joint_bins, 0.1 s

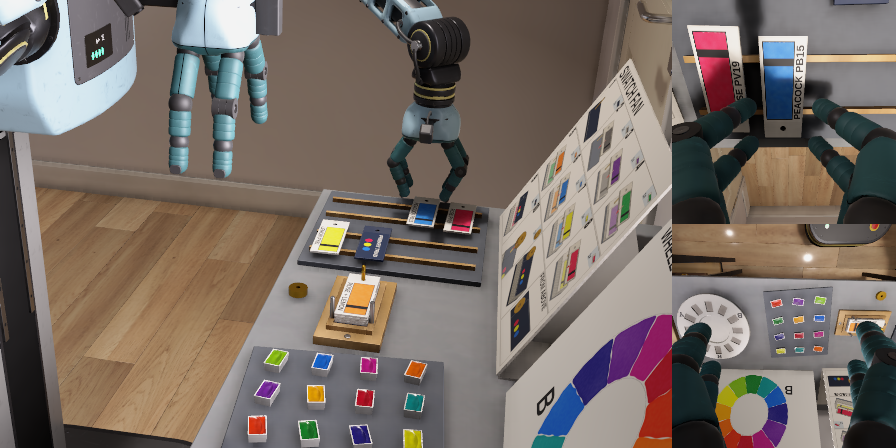R joints 137 79 -107 115 -69 112 129, 365 -348 320, 0 0 -100, 0 100 0, 112, tips 19 -66 131, 19 66 131, -19 66 131, -19 -66 131. L joints 95 37 -114 84 -83 69 -137, 527 194 51, 0 0 -100, -100 5 0, 44, tips 19 30 131, 19 -30 131, -19 -30 131, -19 30 131. Torso joints 637. Base. Camera 579 -1092 611, -13 89 -44, 99 16 3

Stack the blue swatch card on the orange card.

128 128 128 128 128 128 128 255 128 128 128 128 128 128 128 128 128 128 128 128 126 128 128 127 127 127 128 100 128 128 128 128 128 128 128 128 128 128 128 128 128 128 128 128
